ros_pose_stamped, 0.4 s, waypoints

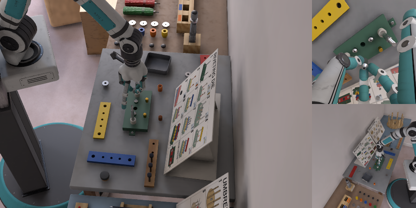R 430 -215 141, 0 0 -100, 92 -39 0, 11, tips 0 -13 146, 98 -32 141, 8 11 146, -8 11 147, -89 -29 145. Base. Camera 191 -1216 1346, 19 59 -79, 95 -31 0
pose: {position: {x: 0.4300, y: -0.2150, z: 0.1413}, orientation: {x: -0.834, y: -0.551, z: -0.001, w: 0.001}}
gripper: {position: 0.0110}
thumb: {thumb_x: 0.0000, thumb_y: -0.0131, thumb_z: 0.1464}
index: {index_x: 0.0981, index_y: -0.0316, index_z: 0.1413}
middle: {middle_x: 0.0084, middle_y: 0.0112, middle_z: 0.1465}
ring: {ring_x: -0.0081, ring_y: 0.0107, ring_z: 0.1469}
little: {little_x: -0.0892, little_y: -0.0290, little_z: 0.1451}
base: {forward: 0.0000, left: 0.0000, turn_left: 0.000}

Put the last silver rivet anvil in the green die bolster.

pose: {position: {x: 0.4276, y: -0.2179, z: 0.0662}, orientation: {x: -0.834, y: -0.551, z: 0.001, w: 0.000}}
gripper: {position: 0.0000}
thumb: {thumb_x: 0.0000, thumb_y: -0.0019, thumb_z: 0.1403}
index: {index_x: 0.0993, index_y: -0.0322, index_z: 0.1408}
middle: {middle_x: 0.0025, middle_y: 0.0040, middle_z: 0.1415}
ring: {ring_x: -0.0026, ring_y: 0.0015, ring_z: 0.1411}
little: {little_x: -0.0898, little_y: -0.0297, little_z: 0.1449}
